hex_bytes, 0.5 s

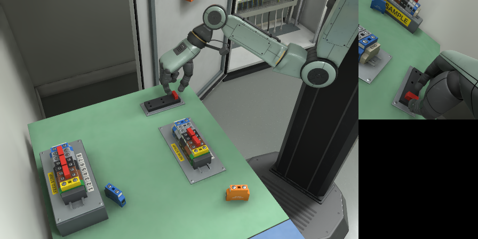R -14 742 860, -7 100 -3, -92 -8 -39, 10, tips 19 35 148, 21 77 150, 8 53 89, -13 48 79. Base. Camera 794, 0 72 70, 100 0 0

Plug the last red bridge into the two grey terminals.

8037FC88A8008017F2F737FF8328027F97DA7FE800800800800800800800800800
